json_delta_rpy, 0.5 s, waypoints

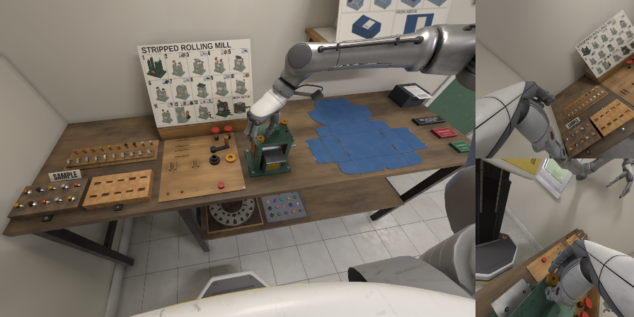R 537 -155 176, 1 0 -100, -33 95 -1, 26, tips 15 29 134, 26 71 135, 7 72 135, -11 43 70. L 435 515 446, 0 0 -100, -100 0 0, 104, tips 9 10 133, 25 -112 135, 6 -113 135, -11 -113 131. Base. Head -9 51. Camera 129 -12 602, 61 -10 -78, -16 -99 0

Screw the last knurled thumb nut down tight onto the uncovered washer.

{"right": {"position": {"x": -0.5, "y": 2.7, "z": 1.0}, "rotation": {"roll": -0.1, "pitch": 0.9, "yaw": 64.8}, "grip": 0.17, "thumb": {"thumb_x": 0.4, "thumb_y": 1.4, "thumb_z": 0.2}, "index": {"index_x": -0.6, "index_y": -4.0, "index_z": 0.2}, "middle": {"middle_x": 0.0, "middle_y": -8.2, "middle_z": 0.1}, "ring": {"ring_x": 0.0, "ring_y": -0.2, "ring_z": 1.6}}, "left": {"position": {"x": 0.0, "y": 1.7, "z": -1.0}, "rotation": {"roll": -0.1, "pitch": 0.0, "yaw": 0.0}}, "base": {"forward": 0.1, "left": 0.0, "turn_left": 0.0}}
